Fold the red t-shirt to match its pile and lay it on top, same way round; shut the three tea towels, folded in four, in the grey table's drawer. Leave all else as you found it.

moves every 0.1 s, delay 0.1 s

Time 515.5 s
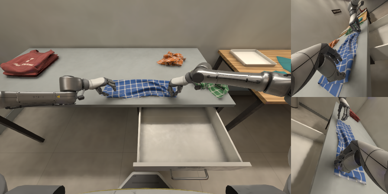C549 R542631374498600500406498534000t517541635i526554636m506554636r488552631e624555305 L438628377532592522423539449040t514478634i525421636m506421635r489420631e355551292 E500549

Rt502517494 L501505499
Rt502517494
Rt502517494
Rt502517494
Rt502517494 L500500499
Rt502517494 L500502499
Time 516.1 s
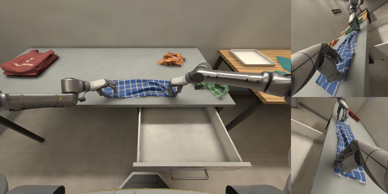C549 R542631374498600500406498534000t517541635i526554636m506554636r488552631e624555305 L439630377532592522424539448040t514478634i525421636m506421635r489420631e356554292 E500549

Rt502517494
Rt502517494
Rt502517494
Rt502517494 L500501499
Rt502517494 L499501499
Rt502517494 L496500500
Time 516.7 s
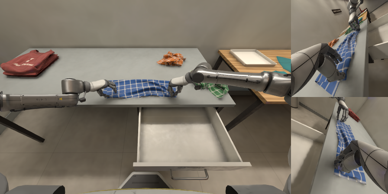C549 R542631374498600500406498534000t517541635i526554636m506554636r488552631e624555305 L438631377532592522424539448039t514477634i525421636m506421635r489420631e356555292 E500549

Rt502517494 L494500500
Rt502517494 L493500501
Rt502517494 L492500501
Rt502517494 L492500501
Rt502517494 L492500501
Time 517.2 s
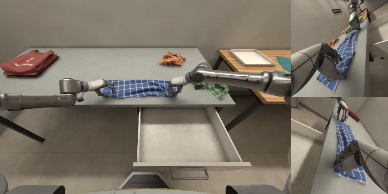C549 R542631374498600500406498534000t517541635i526554636m506554636r488552631e624555305 L435631378532592522424539448038t514476634i525421636m506421635r489420631e355554292 E500549

Rt502517494 L493501501t499503501
Rt502517494 L493501501
Rt502517494 L493501501t499504501
Rt502517494 L492501501t499505501
Rt502517494 L492500501t499506501
